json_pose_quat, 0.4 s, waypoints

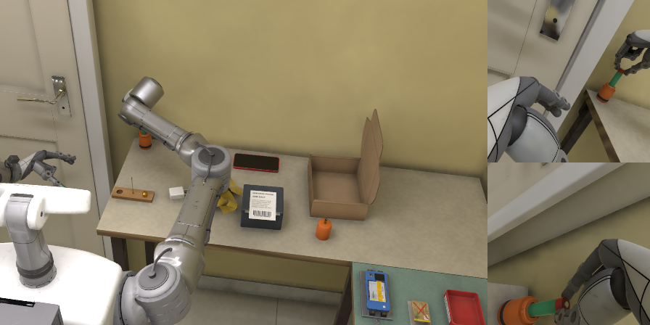R 861 11 125, 38 -20 -90, 57 82 6, 5, tips 16 36 134, 18 64 135, 7 48 68, -11 47 60. L 632 192 54, 15 -85 -50, -99 -17 0, 104, tips 9 10 133, 26 -112 135, 7 -113 135, -11 -43 71. Base. Camera -602 -423 1241, 76 5 -65, 12 -99 6
{"right": {"position": [0.861, 0.011, 0.125], "rotation": [0.215, 0.300, 0.929, -0.038], "gripper": 0.005, "thumb": [0.016, 0.036, 0.134], "index": [0.018, 0.064, 0.135], "middle": [0.007, 0.048, 0.068], "ring": [-0.011, 0.047, 0.060]}, "left": {"position": [0.632, 0.192, 0.054], "rotation": [0.322, 0.661, -0.560, 0.382], "gripper": 0.104, "thumb": [0.009, 0.010, 0.133], "index": [0.026, -0.112, 0.135], "middle": [0.007, -0.113, 0.135], "ring": [-0.011, -0.043, 0.071]}, "base": [0.000, 0.000, 0.000]}

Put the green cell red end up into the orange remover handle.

{"right": {"position": [0.861, 0.011, 0.097], "gripper": 0.000, "thumb": [0.017, 0.051, 0.130], "index": [0.020, 0.050, 0.130], "middle": [0.007, 0.048, 0.067]}, "left": {"position": [0.632, 0.192, 0.053]}}
